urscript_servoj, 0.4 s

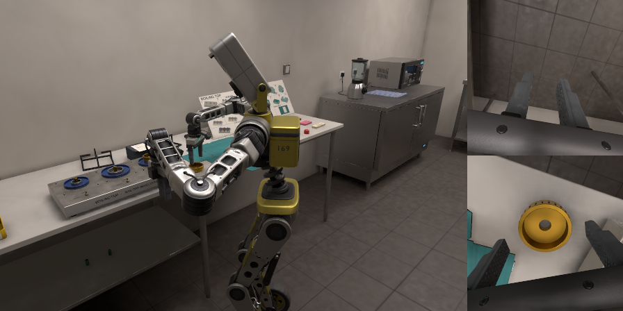R joints 80 62 -87 117 -97 87 -116, 387 -250 71, 0 0 -100, 15 99 0, 96. L joints 58 73 -44 128 92 -108 102, 331 301 163, 0 0 -100, -77 63 0, 30. Torso joints 430. Base. Camera -96 1227 702, 18 -91 -37, -98 -18 -3
servoj([1.4013, 1.0779, -1.5238, 2.0420, -1.6916, 1.5116, -2.0251]) # right
rq_move(32) # right
servoj([1.0104, 1.2697, -0.7600, 2.2255, 1.6079, -1.8811, 1.7824]) # left
rq_move(185) # left
set_torso([0.430])
set_base([0.000, 0.000, 0.0000])

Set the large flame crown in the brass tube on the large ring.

servoj([1.3773, 1.0723, -1.5369, 2.0229, -1.7155, 1.4846, -2.0872]) # right
servoj([1.0107, 1.2688, -0.7602, 2.2251, 1.6077, -1.8816, 1.7826]) # left
set_base([0.000, 0.000, 0.0001])
